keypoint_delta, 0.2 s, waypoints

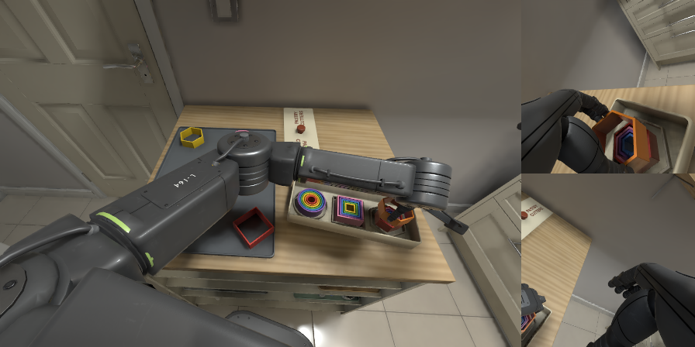R 408 209 223, 0 100 0, 32 0 95, 81, tips 13 -10 103, 18 89 104, 3 90 105, -11 90 102, -24 88 86. L 330 449 258, -1 100 0, -69 -1 -72, 60, tips 13 -3 105, 20 -76 106, 6 -76 105, -8 -35 47, -18 -35 43. Base. Head 18 51. Camera 530, 0 77 63, 100 0 0

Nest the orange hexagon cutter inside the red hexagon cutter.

R499500500501500501501500501 L504503500514501512494498490t501485500i500507501m500508500r500500501l500500500 B500500500
